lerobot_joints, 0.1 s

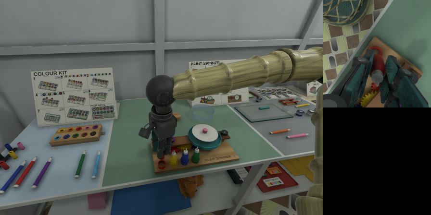R joints 125 45 75 135 -66 -80 157, 473 -92 909, 1 0 -100, 95 30 1, 21. Torso joints 436. Base. Camera 137 -20 1306, 82 -18 -54, -21 -98 0
{"j1.pos": 125.1, "j2.pos": 45.0, "j3.pos": 75.0, "j4.pos": 135.4, "j5.pos": -65.7, "j6.pos": -80.5, "j7.pos": 157.5, "grip.pos": 19, "t1.pos": 436.5, "forward.pos": 0.0, "left.pos": 0.0, "turn_left.pos": 0.0}

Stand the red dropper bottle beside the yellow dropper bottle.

{"j1.pos": 124.2, "j2.pos": 45.0, "j3.pos": 74.1, "j4.pos": 136.6, "j5.pos": -67.1, "j6.pos": -79.3, "j7.pos": 158.4, "grip.pos": 0, "t1.pos": 435.7, "forward.pos": -0.1, "left.pos": 0.0, "turn_left.pos": 0.0}
